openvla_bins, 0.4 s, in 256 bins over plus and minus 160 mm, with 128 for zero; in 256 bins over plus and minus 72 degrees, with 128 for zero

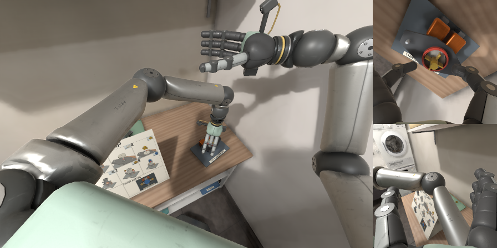R 50 -174 327, -99 -2 11, 9 -74 66, 126, tips 0 -75 145, 23 74 147, 0 74 147, -23 74 147. L 145 89 753, 0 65 76, 36 -71 61, 57, tips 0 38 135, 23 -102 129, 0 -37 137, -23 -102 129. Base. Camera 738, 0 -65 -76

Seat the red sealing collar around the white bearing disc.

128 128 128 128 128 128 255 128 128 128 128 128 128 128 128 128 128 128 128 128 130 131 128 128 128 117 128 128 128 128 128 128 128 128 128 128 128 128 128 128 128
